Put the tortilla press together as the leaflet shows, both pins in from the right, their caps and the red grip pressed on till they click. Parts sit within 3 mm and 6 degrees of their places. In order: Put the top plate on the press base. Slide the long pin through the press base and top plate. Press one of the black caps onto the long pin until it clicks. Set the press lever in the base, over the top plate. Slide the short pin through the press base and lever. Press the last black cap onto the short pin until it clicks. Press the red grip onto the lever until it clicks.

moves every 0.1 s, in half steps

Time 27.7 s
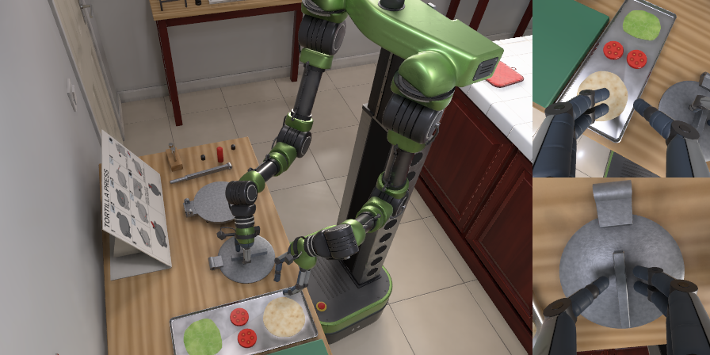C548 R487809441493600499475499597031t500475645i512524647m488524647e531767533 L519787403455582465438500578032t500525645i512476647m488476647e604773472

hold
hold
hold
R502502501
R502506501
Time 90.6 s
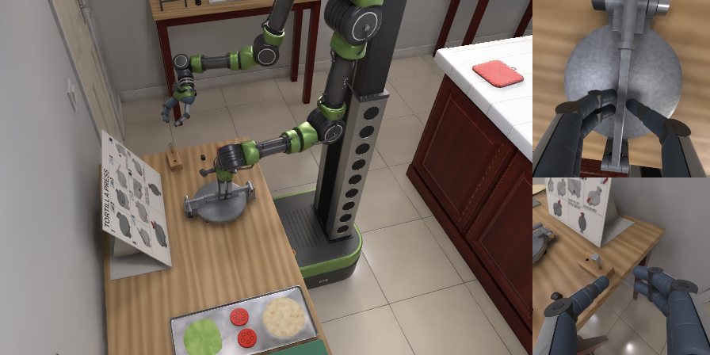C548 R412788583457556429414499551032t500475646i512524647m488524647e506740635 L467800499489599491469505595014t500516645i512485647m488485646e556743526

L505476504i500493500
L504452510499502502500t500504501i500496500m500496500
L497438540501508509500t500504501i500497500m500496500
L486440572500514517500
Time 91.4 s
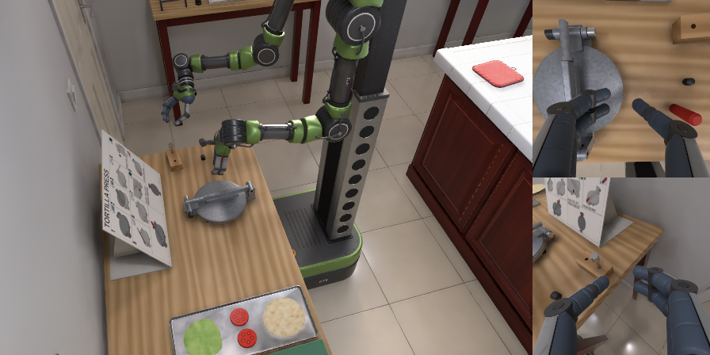C548 R412788583457556429414499551032t500475646i512524647m488524647e506740635 L460789523469595494485501599029t500523646i512478647m488478647e562744530

L456530629502530533500
L457540627502528533500
L459546622502528533500
L463548612501526530500
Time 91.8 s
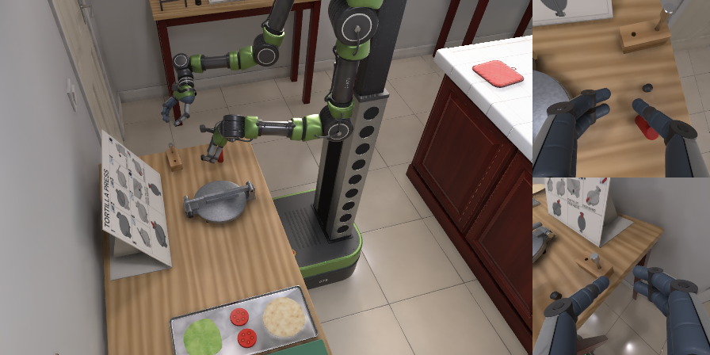C548 R412788583457556429414499551032t500475646i512524647m488524647e506740635 L452796545452588501501500600029t500523646i512478647m488478647e565744531

L471542592500522526500
L479532569501516520500
L486518540501510513500
L494508519
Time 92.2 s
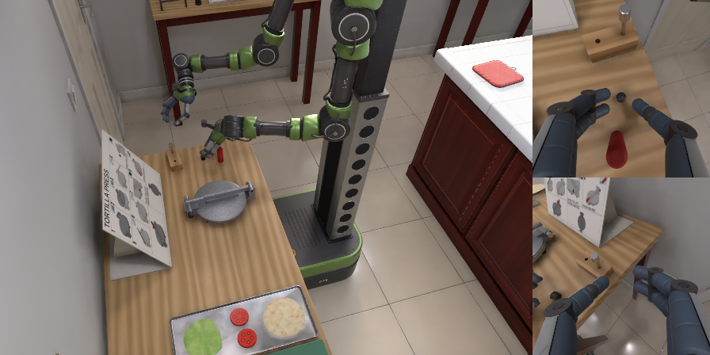C548 R412788583457556429414499551032t500475646i512524647m488524647e506740635 L448801556443582505510501599029t500523646i512478647m488478647e563744531

L500502504
hold
hold
hold
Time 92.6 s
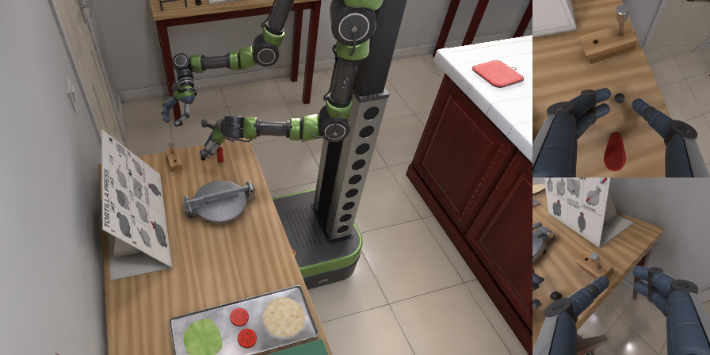C548 R412788583457556429414499551032t500475646i512524647m488524647e506740635 L448801556443582506511500599029t500523646i512478647m488478647e563744531

L494514500
L487530499501500498500
L483540500
L484540498t500495500i500505500m500504500
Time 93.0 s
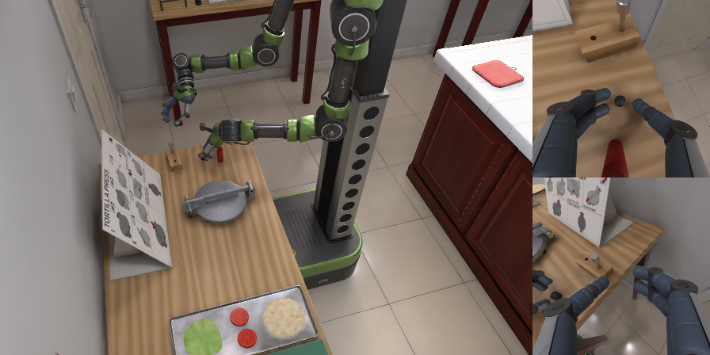C548 R412788583457556429414499551032t500475646i512524647m488524647e506740635 L446806556443582506511500599029t500523646i512478647m488478647e560744531

L486534498i500506500m500505500
L489528500t500495500i500506500m500505500
L495518502t500495500i500506500m500505500
Lt500495500i500506500m500505500
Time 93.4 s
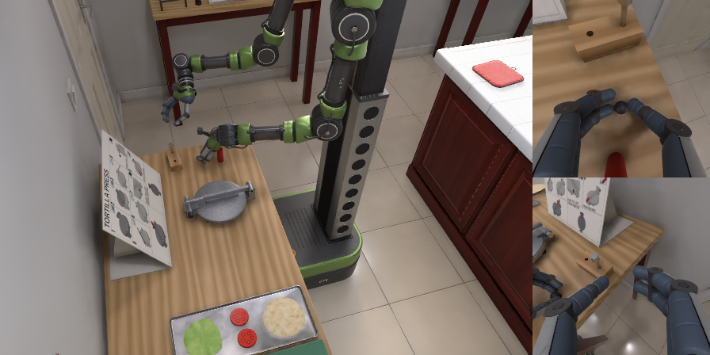C548 R412788583457556429414499551032t500475646i512524647m488524647e506740635 L443810556443582506511500599016t500517646i512485647m488483646e557744531

Lt500495500i500506500
Lt500494499i500506499m500505500
Lt500500499i500506500m500501500
Lt500501500i500506500m500500499
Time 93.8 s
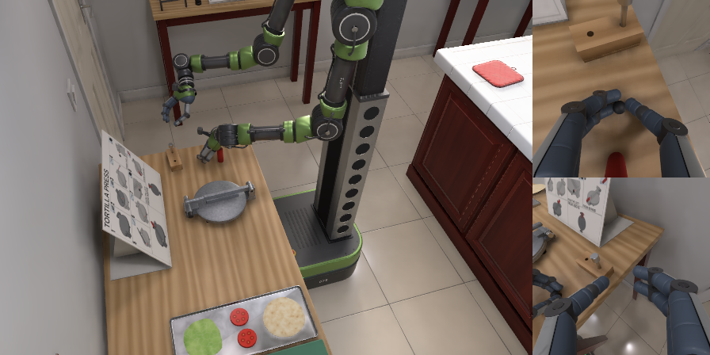C548 R412788583457556429414499551032t500475646i512524647m488524647e506740635 L443810556443582506511500599010t500514645i512492647m488484647e557744531

Lt500499500i500501500m500501500
Lt500492498i500503498m500505499
Lt500486494i500507495m500510497
Lt500484493i500510495m500514496
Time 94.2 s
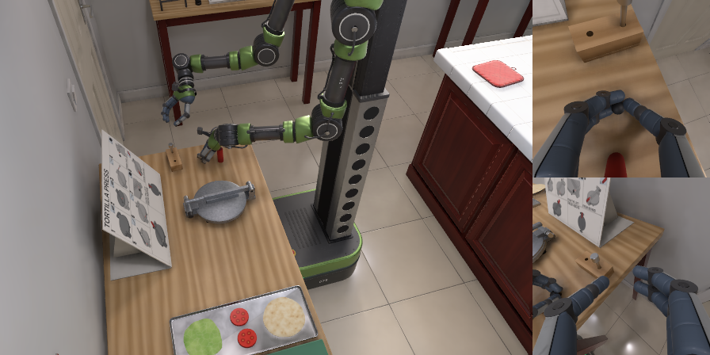C548 R412788583457556429414499551032t500475646i512524647m488524647e506740635 L443810556443582506511500599003t500510644i512498644m488483646e557744531

Li500507496m500515495
R502500496m500499500 L503500499t500489495i500504498m500514496
R508504480500498500500 L503478497503498499500
R515508458500496500500 L508452490506496496500
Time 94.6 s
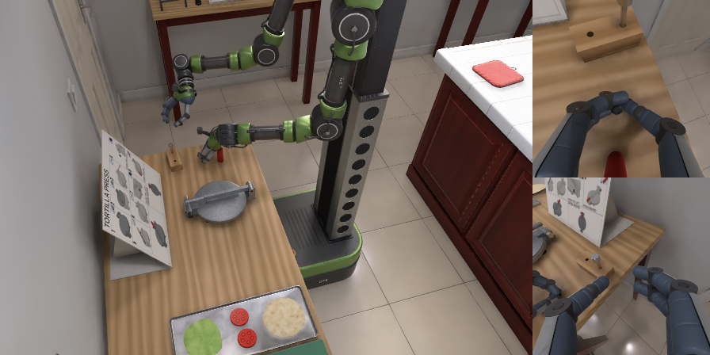C548 R412789582457556429414499551031t500475646i512524647m488524647e506740635 L443809556443582506511500599001t500509644i512500643m488482647e557744531

R524514434500492500500 L521432474515486489500t500492497i500501500m500515495
R529516419500490500500 L535426456526474478500t500497499i500497501m500512496
R529514423500490500500 L548432440534464470500t500498499
R523512438500492500500 L555440429538458464500t500495499i500499501m500512496
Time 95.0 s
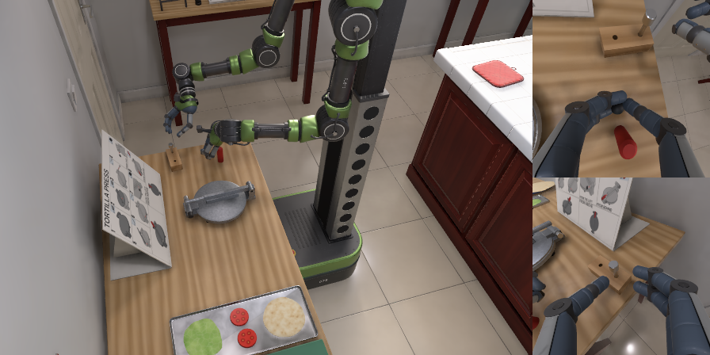C548 R417792569462556426411500546031t500475646i512524647m488523646e506740632 L449797549453588511494484599003t500511644i512498643m488483647e562744530

R514506465500494500500 L557446424541454463500t500493497i500501500m500513495
L557448424542454461500t500490496i500503499m500513495
L557448424541454463500t500489495i500504498m500515494
L557450424542454461500t500488495i500504498m500516494
